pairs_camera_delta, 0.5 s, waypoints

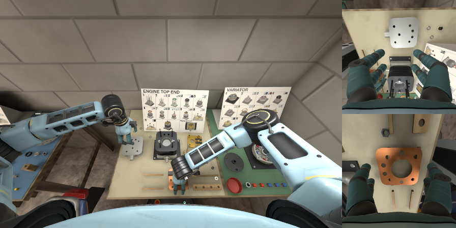R 39 339 606, 0 62 78, 1 78 -62, 112, tips 19 -66 131, 19 66 131, -19 66 131, -19 -66 131. L -206 112 577, 0 62 78, 1 -78 62, 57, tips 19 37 131, 19 -37 131, -19 -37 131, -19 36 131. Base. Head 0 52. Camera 1527, 0 -62 -79

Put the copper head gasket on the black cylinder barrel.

R: position x=+1 y=+14 z=+19 index index_x=+0 index_y=+1 index_z=-1 middle middle_x=+0 middle_y=+0 middle_z=-1 ring ring_x=+0 ring_y=+1 ring_z=+0 | L: position x=+0 y=+0 z=+0 grip=+1 index index_x=+0 index_y=-1 index_z=-1 middle middle_x=+0 middle_y=-1 middle_z=-1 ring ring_x=+0 ring_y=+0 ring_z=+0 | base forward=+0 left=+0 turn_left=+0.0
